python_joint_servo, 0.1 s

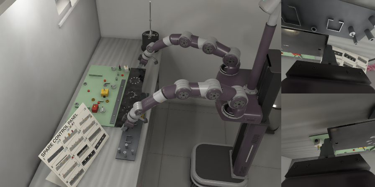R joints 13 69 4 50 10 29 -21, 708 -322 928, 46 -2 -89, 1 100 -2, 0. L joints 10 65 9 53 10 25 -18, 705 290 929, 47 1 -88, -1 100 1, 0. Torso joints 761. Base. Camera 382 1377 2309, 13 -71 -69, -99 -16 -3
right.servo_j([0.234, 1.212, 0.078, 0.871, 0.182, 0.510, -0.371])
right.gripper.move(0.000)
left.servo_j([0.182, 1.132, 0.162, 0.918, 0.180, 0.442, -0.321])
left.gripper.move(0.000)
torso.move(0.761)
base.move(0.000, 0.000, 0.000)

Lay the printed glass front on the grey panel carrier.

right.servo_j([0.228, 1.206, 0.080, 0.876, 0.207, 0.513, -0.387])
left.servo_j([0.178, 1.126, 0.165, 0.920, 0.211, 0.445, -0.345])
base.move(-0.001, 0.007, 0.000)
